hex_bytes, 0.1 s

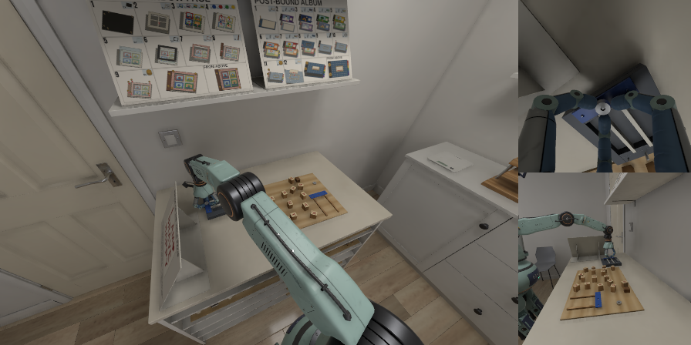R -261 691 556, -1 100 -1, 67 1 74, 23, tips 0 -20 133, 16 9 132, -17 10 132. Base. Camera 722, 0 65 76, 100 0 0

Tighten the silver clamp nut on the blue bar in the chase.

8008008008067FC552D4C80080080080780780D800800800800800800
